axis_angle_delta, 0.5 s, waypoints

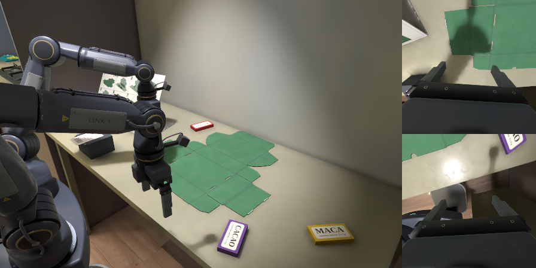R 333 -296 136, 0 0 -100, 0 -100 0, 110. L 506 90 137, 0 0 -100, 0 -100 0, 110. Base. Camera 129 -807 599, 50 73 -46, 82 -57 -2

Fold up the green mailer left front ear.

right position: 3.9 -0.5 -1.5; rotation: 0.02 0.03 1.00 1.8; gripper: 7.0
left position: 3.2 0.4 -1.7; rotation: 0.01 0.02 1.00 2.1; gripper: 7.0
base: 0.0 0.0 0.0
